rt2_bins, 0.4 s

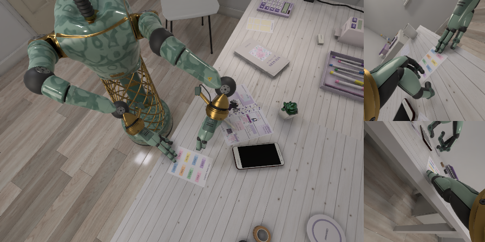R 481 81 725, 22 -5 -97, 75 64 14, 26, tips 46 87 63, 22 122 80, 4 130 84. L 524 246 792, 4 -3 -100, -75 66 -4, 15, tips 14 -20 90, 14 -59 91, 5 -37 62. Camera 696 148 1346, -43 8 -90, 29 96 -5

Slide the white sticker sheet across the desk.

0 101 130 128 128 128 139 183 128 128 128 129 127 129 128 127 129 128 128 128 128 128 128 207 128 128 128 128 128 128 128 128 128
